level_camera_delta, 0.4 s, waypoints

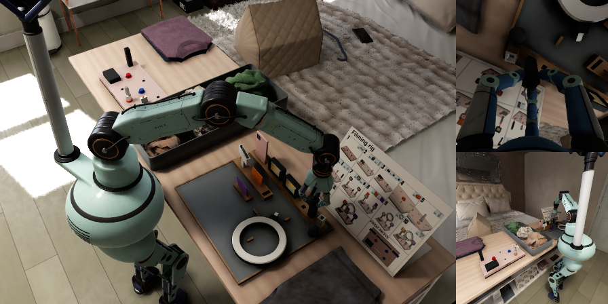R 288 1178 856, 0 100 1, -52 -1 85, 27, tips 0 -22 146, 19 11 147, -19 11 146. Base. Camera 2098, 0 74 67, 100 1 0

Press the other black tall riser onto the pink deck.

R500500500500500500486t500509497i489493496m510494496
